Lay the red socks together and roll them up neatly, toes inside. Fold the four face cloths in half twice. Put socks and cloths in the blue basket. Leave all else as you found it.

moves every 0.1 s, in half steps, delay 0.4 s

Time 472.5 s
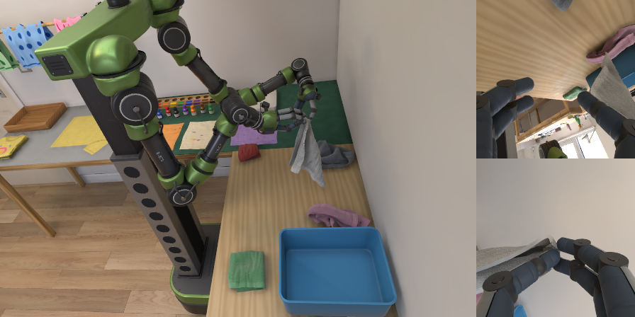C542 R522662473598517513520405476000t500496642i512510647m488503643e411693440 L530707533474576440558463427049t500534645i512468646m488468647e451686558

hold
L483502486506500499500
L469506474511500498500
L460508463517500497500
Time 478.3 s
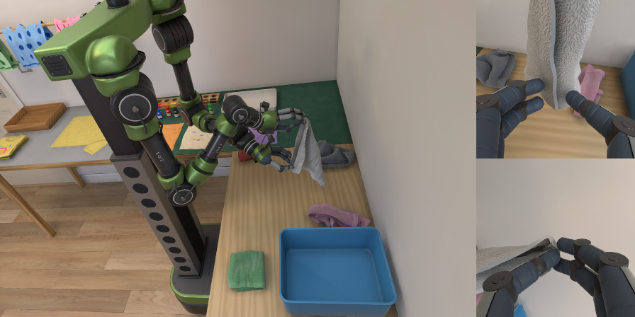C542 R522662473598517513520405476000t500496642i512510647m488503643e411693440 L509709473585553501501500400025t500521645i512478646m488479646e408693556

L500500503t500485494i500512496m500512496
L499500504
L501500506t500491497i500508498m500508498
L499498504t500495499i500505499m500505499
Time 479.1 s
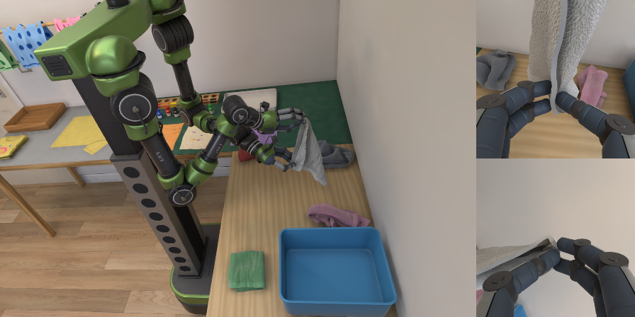C542 R522662473598517513520405476000t500496642i512510647m488503643e411693440 L512711474585553501501500400001t500508640i512489644m488490643e408693555

L499500502t500492497i500508497m500507497
hold
Lm500507498
hold
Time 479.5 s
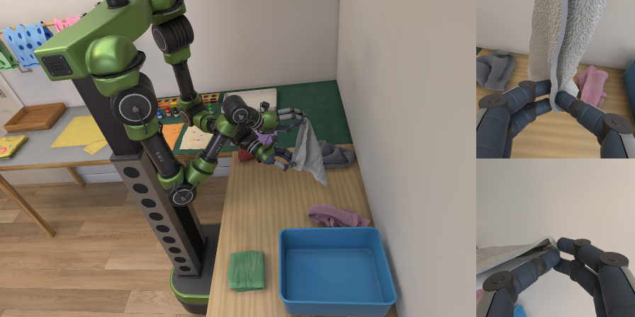C542 R522662473598517513520405476000t500496642i512510647m488503643e411693440 L512711474585553501501500400000t500508642i512490645m488491644e408693555

hold
L497498500i500509497m500507497
hold
Lt500492496
Lt500491496m500507497
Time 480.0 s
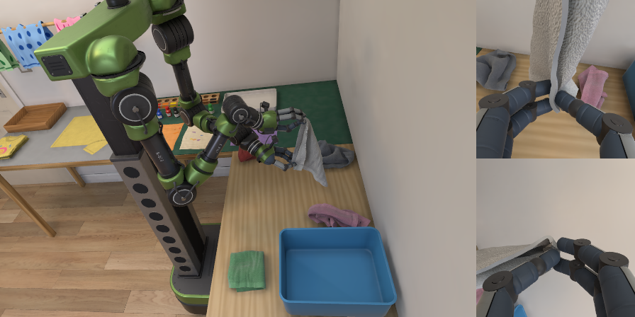C542 R522662473598517513520405476000t500496642i512510647m488503643e411693440 L512711474585553501501500400000t500507642i512490645m488492645e408693555

hold
hold
hold
Lt500495498i500505498m500504498
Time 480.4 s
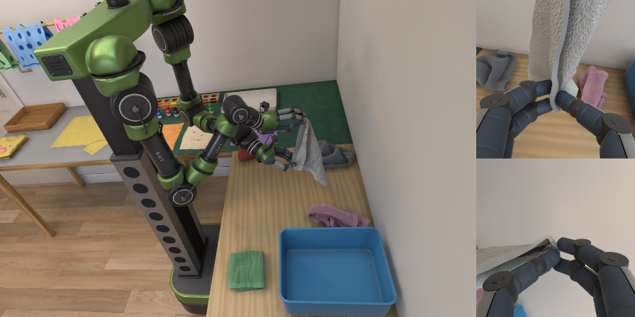C542 R522662473598517513520405476000t500496642i512510647m488503643e411693440 L512711474585553501501500400000t500507642i512490645m488492645e408693555

Lt500504501i500498500m500496500
Lt500511503i500492501m500491502
Lt500512503i500491501m500490502
Lt500510503
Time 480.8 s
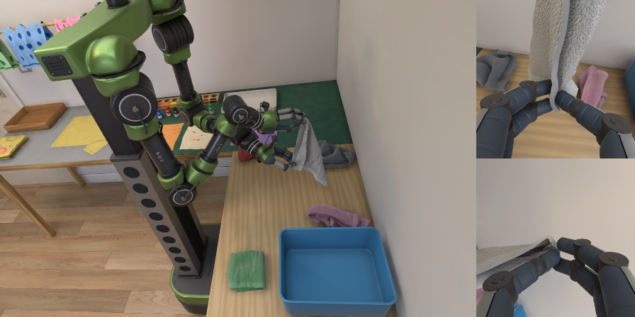C542 R522662473598517513520405476000t500496642i512510647m488503643e411693440 L512711474585553501501500400000t500507642i512490645m488492645e408693555

Lt500504501i500497501
hold
hold
L498498503
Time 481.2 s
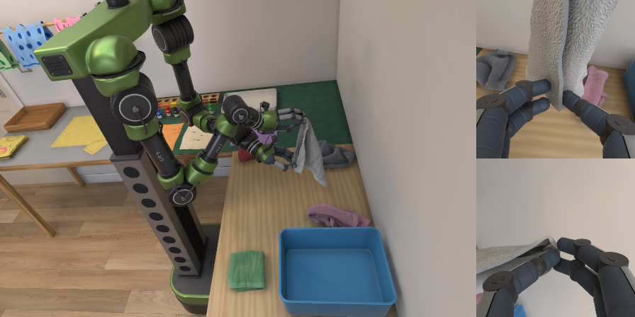C542 R522662473598517513520405476000t500496642i512510647m488503643e411693440 L512711474585553501501500400014t500516645i512484646m488485646e408693555

L497498505
L495500507
L497500508
L498500510
